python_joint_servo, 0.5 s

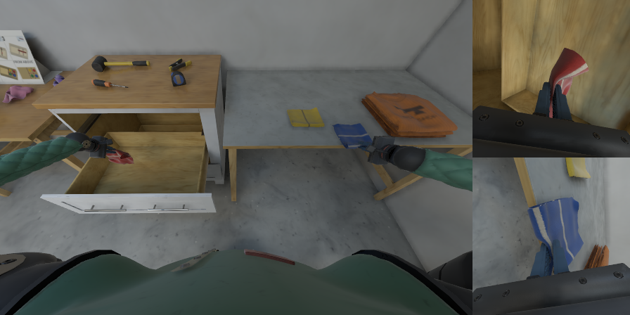R joints 74 97 -104 123 12 -23 -13, 620 -583 820, 82 6 -57, 57 1 82, 8. L joints 32 77 -56 88 71 -38 -75, 720 725 654, 47 1 -88, -88 0 -47, 7. Torso joints 619. Base. Head 0 53. Camera 131 0 1370, 60 0 -80, 0 -100 0
right.servo_j([1.287, 1.690, -1.810, 2.145, 0.218, -0.408, -0.230])
right.gripper.move(0.008)
left.servo_j([0.552, 1.348, -0.986, 1.538, 1.241, -0.667, -1.312])
left.gripper.move(0.007)
torso.move(0.619)
base.move(0.000, 0.000, 0.000)
head.move(0.000, 0.919)

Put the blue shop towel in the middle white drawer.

right.servo_j([1.287, 1.690, -1.810, 2.145, 0.216, -0.408, -0.229])
right.gripper.move(0.004)
left.servo_j([0.599, 1.225, -0.959, 1.365, 1.269, -0.645, -1.428])
left.gripper.move(0.006)
head.move(-0.001, 0.919)
